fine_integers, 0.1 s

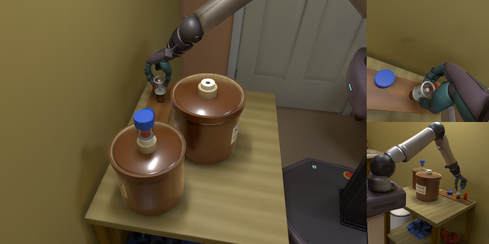R 738 109 96, 0 0 -100, 100 -9 0, 33, tips 16 21 124, 24 69 125, 6 70 125, -10 40 59, -21 40 53. Base. Camera 370 867 670, 25 -69 -68, -94 -34 0
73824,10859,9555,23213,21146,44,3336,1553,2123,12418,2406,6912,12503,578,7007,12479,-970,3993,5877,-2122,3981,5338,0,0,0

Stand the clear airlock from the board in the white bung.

71598,12258,14066,24201,20009,23,1864,1652,3908,12024,2305,6007,12302,635,6014,12184,-975,4090,5727,-2117,4105,5202,-2,2,0
